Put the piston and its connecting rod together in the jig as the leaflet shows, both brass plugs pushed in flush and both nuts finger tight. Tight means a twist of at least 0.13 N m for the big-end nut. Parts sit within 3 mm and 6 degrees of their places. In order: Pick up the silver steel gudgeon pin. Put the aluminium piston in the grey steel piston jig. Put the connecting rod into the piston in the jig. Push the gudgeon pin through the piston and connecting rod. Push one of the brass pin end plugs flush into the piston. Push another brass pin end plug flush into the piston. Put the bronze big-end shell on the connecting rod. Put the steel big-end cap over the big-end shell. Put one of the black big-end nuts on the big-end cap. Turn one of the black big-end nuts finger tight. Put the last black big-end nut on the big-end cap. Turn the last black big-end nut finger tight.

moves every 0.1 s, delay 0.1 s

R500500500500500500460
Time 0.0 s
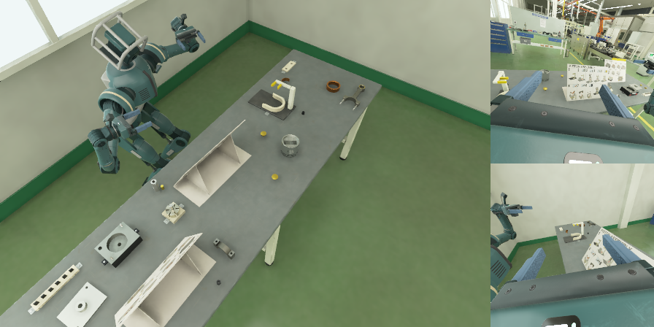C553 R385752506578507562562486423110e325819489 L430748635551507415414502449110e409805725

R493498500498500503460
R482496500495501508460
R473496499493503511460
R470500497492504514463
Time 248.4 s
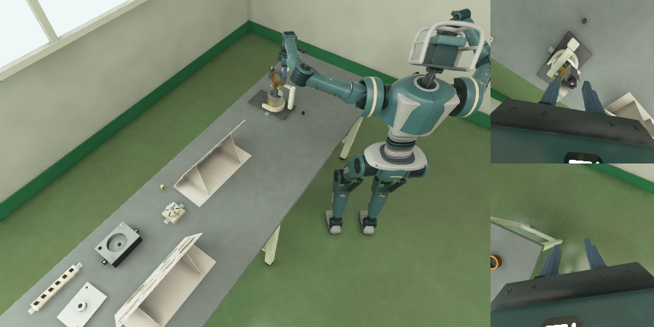C553 R782773670500593537600501497044e800746581 L553780614500600498484499401040e560724540

L502456483500492500500
L503458475500487500500
L505465469500483500500e497502477
L507475469499481500500e500496475
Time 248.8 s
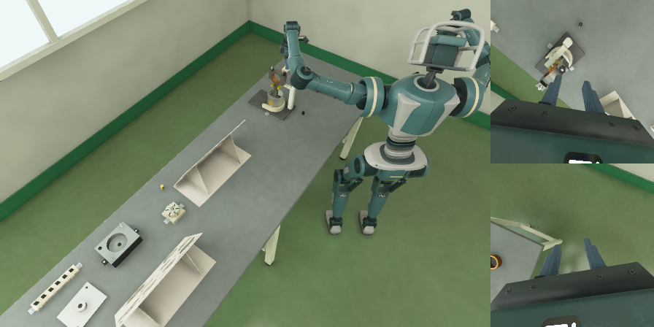C553 R782773670500593537600501497044e800746581 L554763605500600499501499400040e559724532

L509483472499480500500e503489474
L509493476499481500500e505486474
L510501478500481499500e507484474
L511508482500481499500e509482477
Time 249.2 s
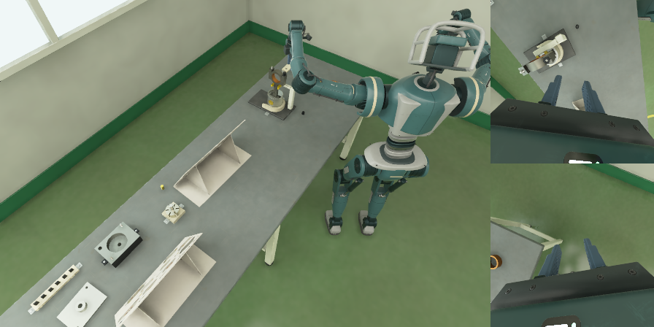C553 R782773670500593537600501497044e800746581 L558759595500600499529499404040e561719521

L512513486500481499500
L513518490500481500500
L514521493500481500500
L514523496500481500500
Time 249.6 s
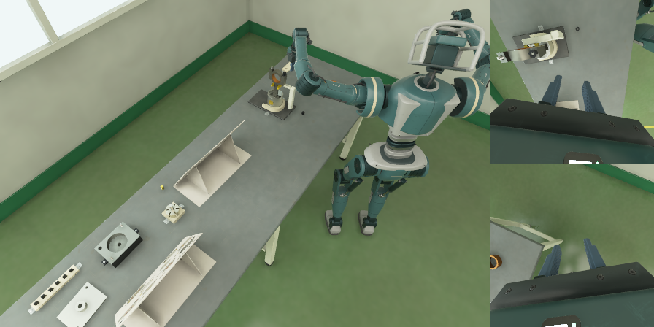C553 R782773670500593537600501497044e800746581 L563765590500600500551500414040e563716515

L515526499500482499500
L517531503500482499500
L518535506500482500500
L518540509500482500500
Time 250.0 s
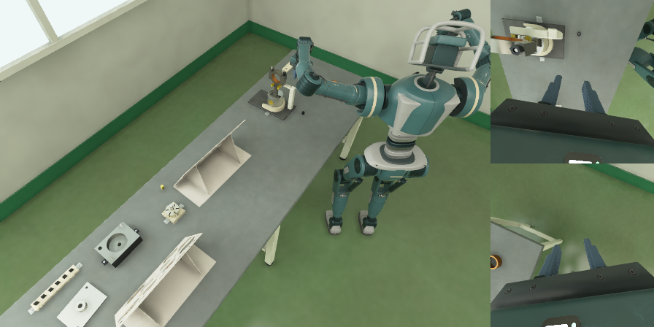C553 R782772670500593537600501497044e800746581 L570778590500600500575500434040e563716516

L518545511500482500500
L518549513500483500500
L517549514500485500500
L516550515501487500500
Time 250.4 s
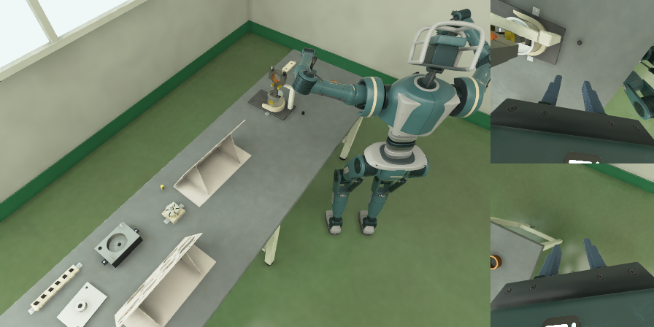C553 R782773670500593537600501497044e800746581 L577796594500600499587500451040e560721522

L515550515501488500500
L513549514501489500500
L512547513500490500500
L510539511500492500500
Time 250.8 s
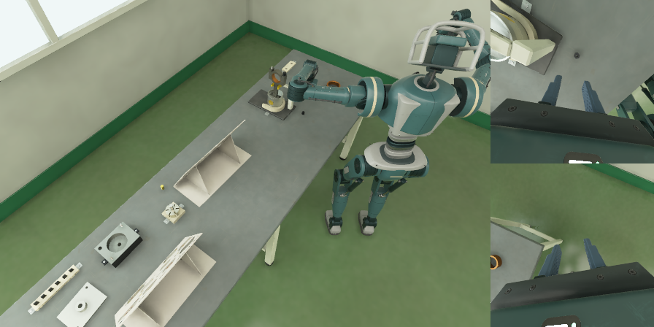C553 R782773670500593537600501497044e800746581 L584819601500600500595500469040e556747533

L507528509500494500500
L504514504
L501504501
L500500500
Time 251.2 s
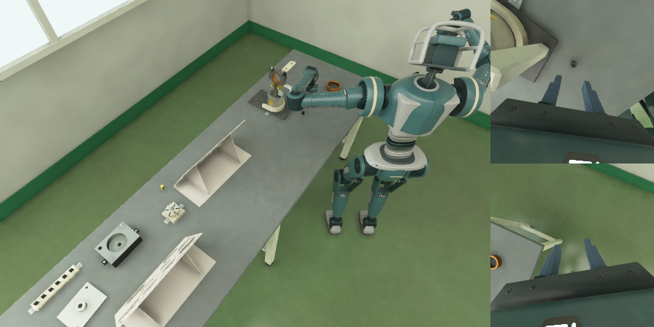C553 R782773670500593537600501497044e800746581 L587827603500600500597500474040e557758535

hold
L500502500500501500500
L501511501500505500500
L501520503500510500500
L501524504500512500500
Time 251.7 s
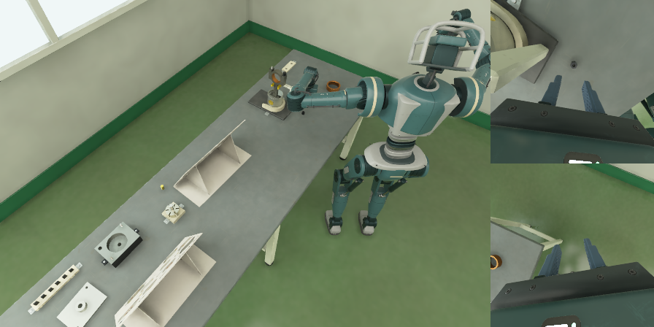C553 R782773670500593537600501497044e800746581 L587830603500600500595500469040e558762536

L501522504501512500500
L501514502
hold
hold
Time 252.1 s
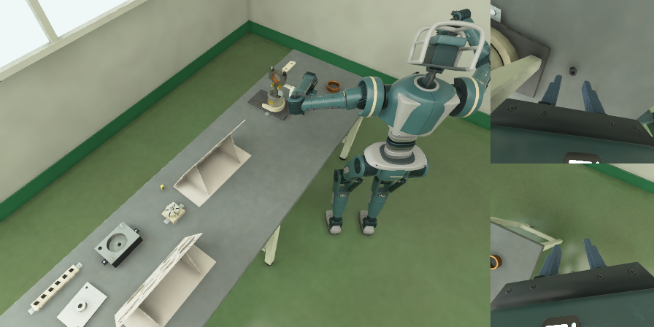C553 R782773670500593537600501497044e800746581 L587837604500600500590500457040e559766536

hold
L500509500500501500500
L500519500500502500500
L501524500
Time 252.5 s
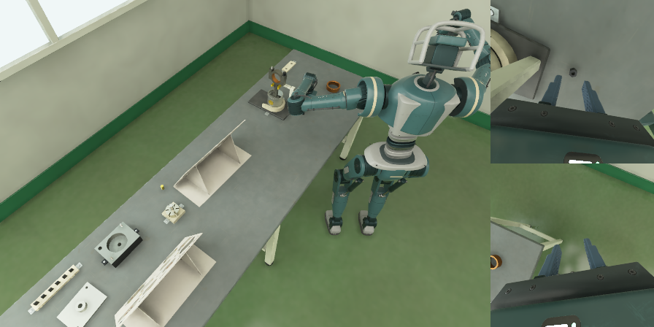C553 R782773670500593537600501497044e800746581 L587840604500600500590500456040e559766536

L500523500
L500521500
L500518500
L500510500
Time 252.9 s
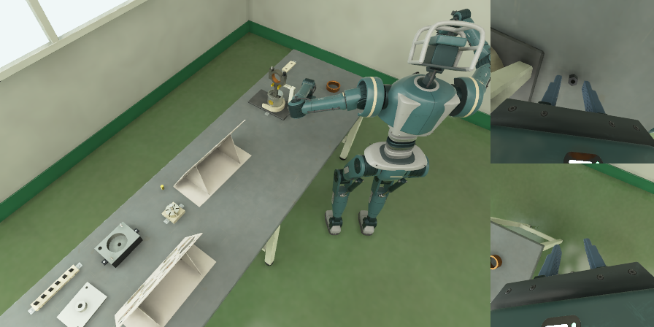C553 R782773670500593537600501497044e800746581 L588849604500600500590500456040e561772537

L500504500
hold
L500500500
hold
L501502500
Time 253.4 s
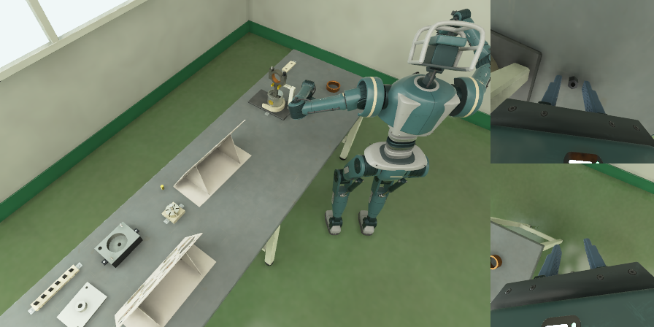C553 R782773670500593537600501497044e800746581 L588851604500600500590500456040e561774537

L501503500500501500472
L501503500
hold
hold
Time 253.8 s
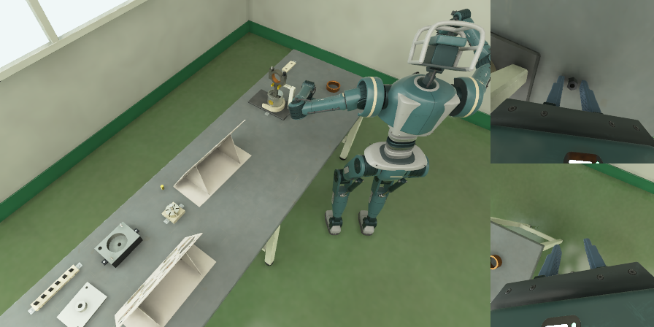C553 R782773670500593537600501497044e800746581 L588852604500600500589500455022e562775537

hold
hold
L500498500
L500488500500500500495
L500478500
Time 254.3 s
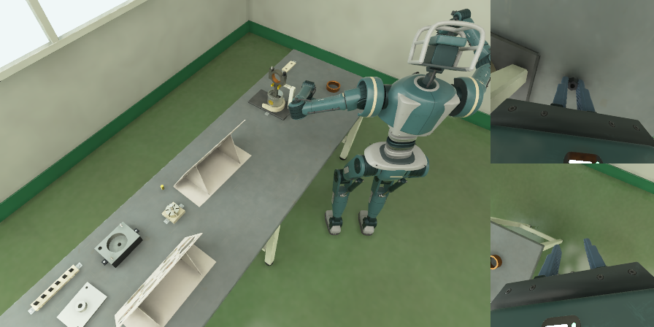C553 R782773670500593537600501497044e800746581 L588851604500600500589500455017e561773537

L500474500
L500476500
L501485500
hold
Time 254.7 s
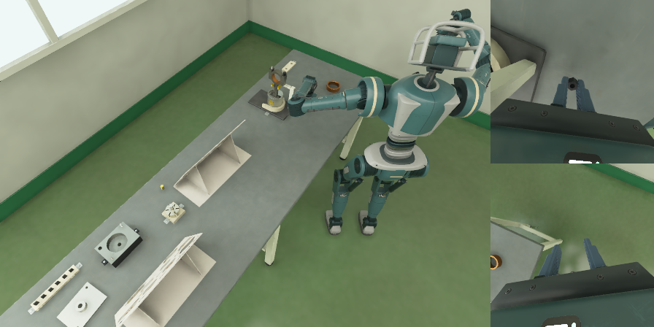C553 R782773670500593537600501497044e800746581 L588841604500600501589500455017e559768537

hold
hold
hold
L504495490500495500500
L508489479500489500500
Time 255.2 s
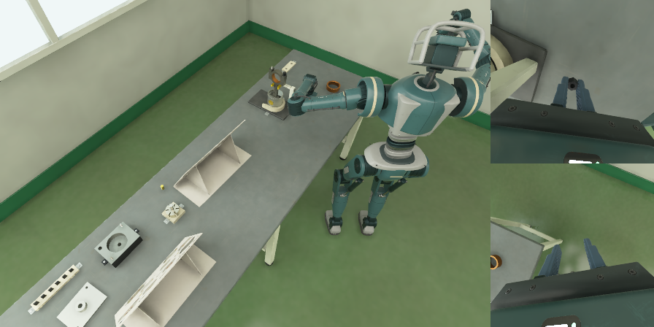C553 R782773670500593537600501497044e800746581 L588841604500600500590500456017e559766536

L509478474500485500500
L507467476499484500500
L503457482499483500500
L499451488500484499500e503434494
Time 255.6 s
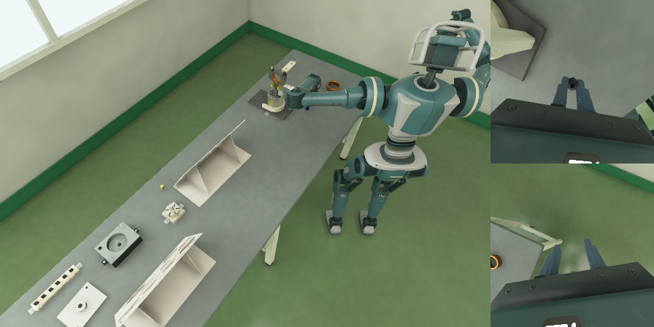C553 R782773670500593537600501497044e800746581 L591830594499600500597501476017e556744533

L496447494500485499500e507441490
L493447498500486499500
L490448502500487499500
L488448505500487500500
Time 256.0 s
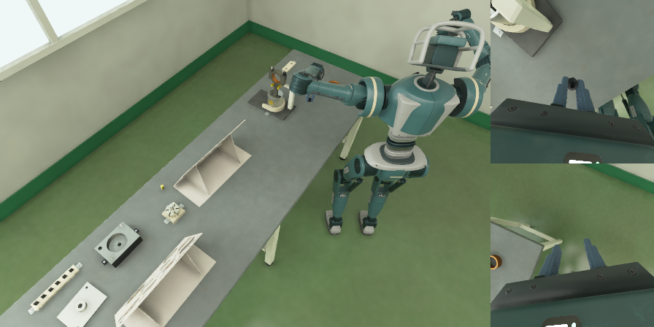C553 R782773670500593537600501497044e800746581 L589808592500600501600500498017e559723527

L486449507500487500500
L485450509500488500500
L484451511500489500500
L482452513499488500500
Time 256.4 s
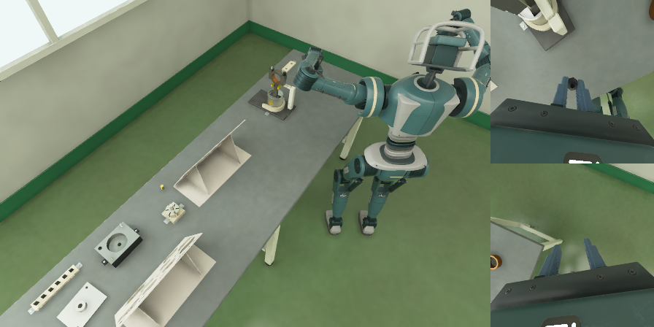C553 R782772670500593537600501497044e800746581 L582786595500600501599500516017e562716524

L480454515499488499500
L478456517500488500500
L475458519501487500500
L473461521500486500500
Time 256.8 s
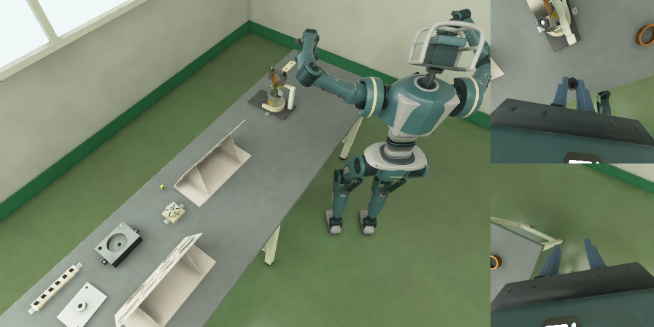C553 R782773670500593537600501497044e800746581 L575769601500600500595500532017e564712527

L469467525500485500500
L465474528500484501500
L461487529501483501500
L459501529501483500500
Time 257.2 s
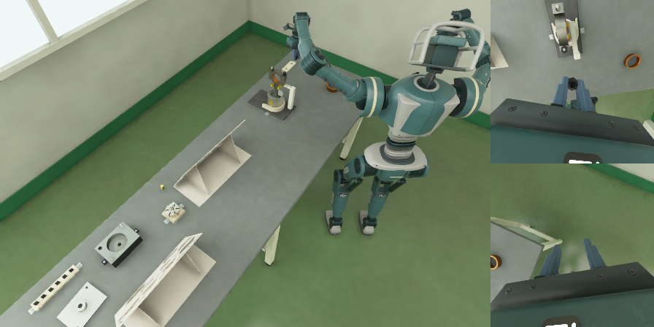C553 R782773670500593537600501497044e800746581 L562755611500600499585500552016e569704537

L459517527501484500500
L462529524501486501500
L467537519501487501500
L473539515501489500500
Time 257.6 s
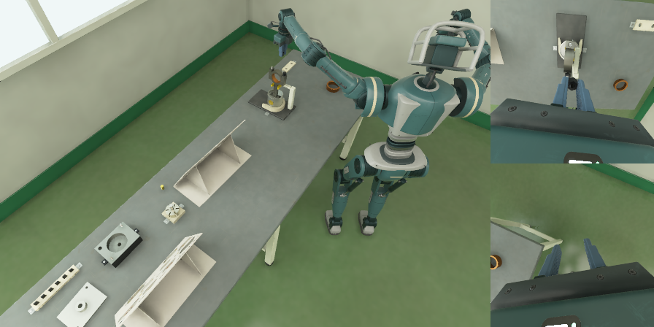C553 R782773670500593537600501497044e800746581 L544762624500600500569500572016e572709556

L479535511500492500500
L485527507500495501500
L492514503
L497504500501499500500
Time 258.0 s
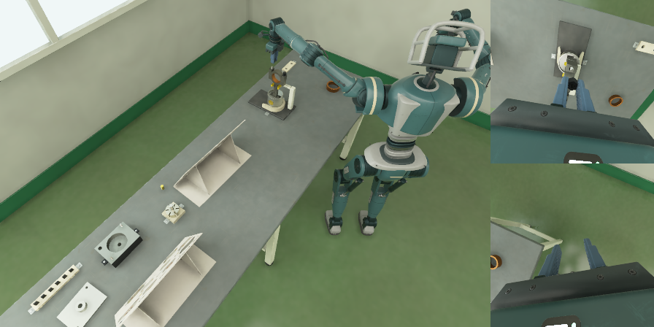C553 R782773670500593537600501497044e800746581 L536775628500600500561500579017e572715562

hold
L500500500
L500501500
L499506500499500500500
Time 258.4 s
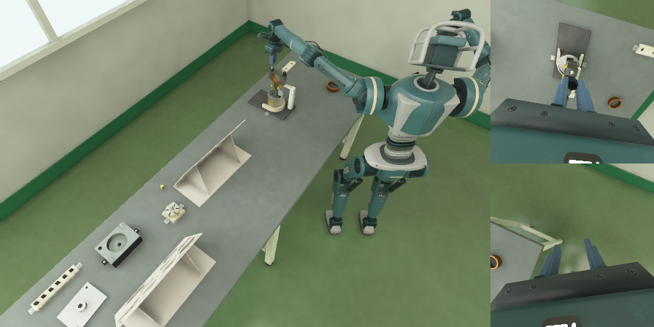C553 R782773670500593537600501497044e800746581 L536775628500600501561499579017e572715562

L498511501498500499500
L498512502498500499500
L499511501498500499500
L500509500
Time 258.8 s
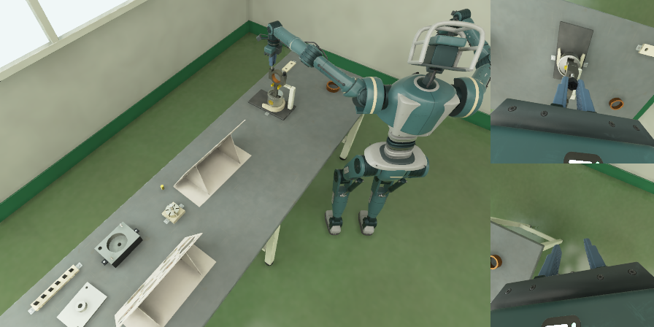C553 R782773670500593537600501497044e800746581 L535779628501600498561501579017e572718565

L500508500
L500507500
L500506500
L500504500
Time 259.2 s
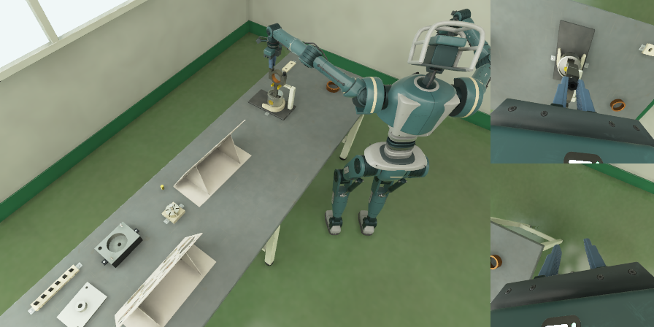C553 R782773670500593537600501497044e800746581 L535782628501600497561501579017e572719565

hold
hold
L500502500
L500505500500504500500
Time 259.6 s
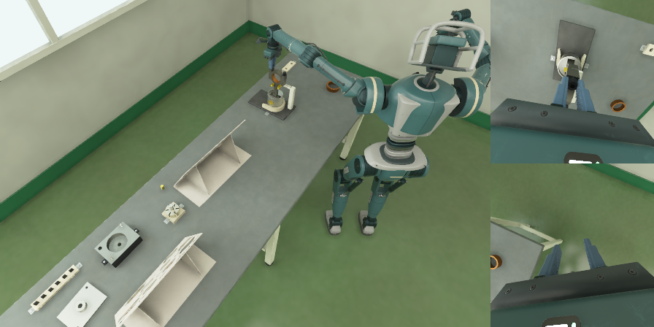C553 R782773670500593537600501497044e800746581 L535783628501600497561501579017e572719565

L500505500500521499500
L500505500500539499500
L500505500501549499500
L501505500501551499500
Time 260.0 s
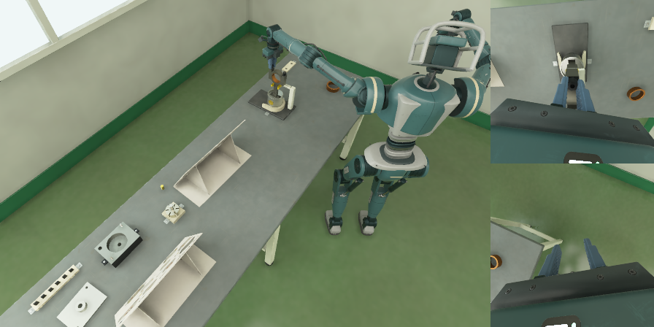C553 R782773670500593537600501497044e800746581 L535783628501600497590500543017e571720565

L501505500501552499500
L501505499500552499500
L500504499500552499500
L501504499500552499500
